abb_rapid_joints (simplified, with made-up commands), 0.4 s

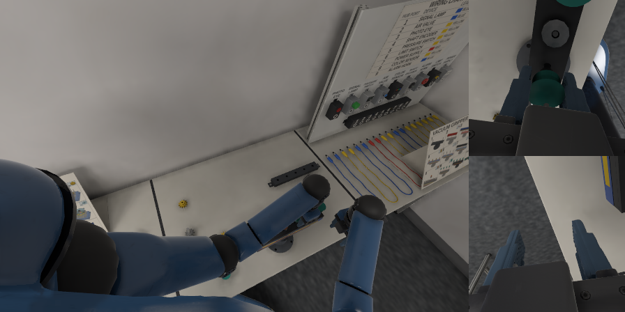R joints 6 6 98 0 -105 -130, 471 -260 117, 0 0 -100, 84 55 0, 58. L joints -39 23 82 0 -105 -8, 463 -98 159, 0 0 -100, -74 -68 0, 36. Torso joints 838. Base. Camera 102 24 908, 59 20 -78, 32 -95 0
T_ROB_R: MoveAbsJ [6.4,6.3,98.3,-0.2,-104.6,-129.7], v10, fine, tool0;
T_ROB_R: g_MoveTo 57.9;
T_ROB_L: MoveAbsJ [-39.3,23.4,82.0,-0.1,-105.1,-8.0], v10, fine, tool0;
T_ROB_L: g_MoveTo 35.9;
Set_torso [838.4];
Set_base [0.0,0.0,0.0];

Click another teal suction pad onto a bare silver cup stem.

T_ROB_R: MoveAbsJ [6.3,6.3,98.3,-0.2,-104.5,-129.7], v10, fine, tool0;
T_ROB_L: MoveAbsJ [-39.3,23.4,81.8,0.0,-105.1,-8.0], v10, fine, tool0;
T_ROB_L: g_MoveTo 50.9;
Set_base [0.1,0.0,0.0];
